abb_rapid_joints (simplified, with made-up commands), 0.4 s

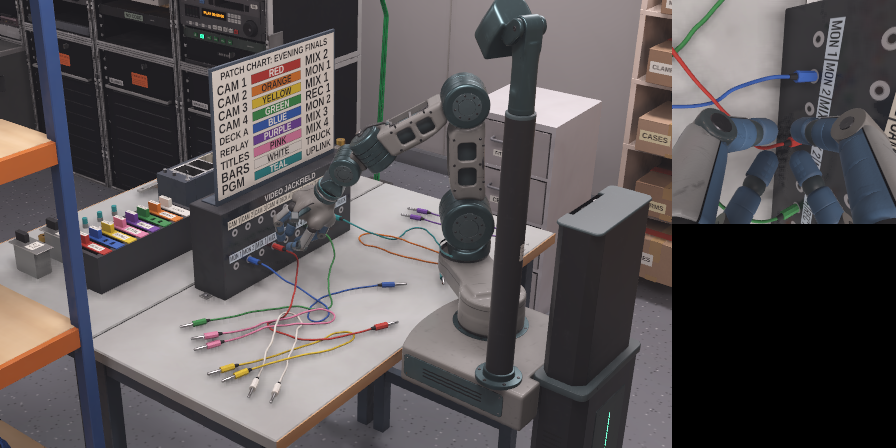R joints 35 -74 -4 134 18 18 66, 559 65 987, 58 8 -81, 66 -63 41, 22, tips 0 -21 158, 21 0 158, 0 20 157, -21 0 158. Torso joints 580. Base. Camera -863 1605 2016, 58 -69 -43, -77 -64 0
MoveAbsJ [35.5,-74.3,-4.0,134.3,18.5,17.5,65.7], v10, fine, tool0;
g_MoveTo 22.1;
Set_thumb [0.0,-20.7,157.6];
Set_index [21.1,0.0,158.0];
Set_middle [0.0,20.3,157.3];
Set_ring [-20.9,0.0,157.6];
Set_torso [579.9];
Set_base [0.0,0.0,0.0];

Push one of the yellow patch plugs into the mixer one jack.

MoveAbsJ [31.9,-76.0,-4.5,131.4,9.0,24.2,55.7], v300, fine, tool0;
g_MoveTo 21.8;
Set_thumb [0.0,-21.1,157.7];
Set_index [21.4,0.0,158.1];
Set_middle [0.0,20.2,157.3];
Set_ring [-21.0,0.0,157.6];
